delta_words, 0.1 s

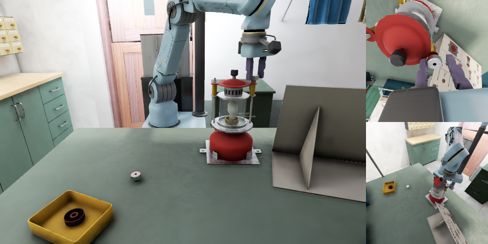R 194 146 686, 0 100 -1, 86 0 51, 35. Base. Camera 405, -1 39 92, 100 3 0

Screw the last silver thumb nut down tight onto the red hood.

R left 4 up 12 near 2 tipaway 0 B500500500
